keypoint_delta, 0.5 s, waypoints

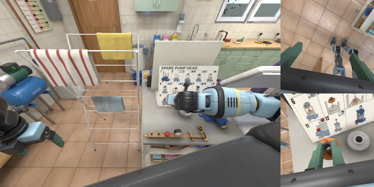R 204 412 404, 10 71 70, 99 0 -15, 19. L -361 385 135, 0 100 0, 97 0 25, 110. Base. Head -14 41. Camera 565, 0 66 75, 100 0 0

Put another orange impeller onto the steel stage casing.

R701428476500501497464501507 L500500500500501500500500500 B500500500
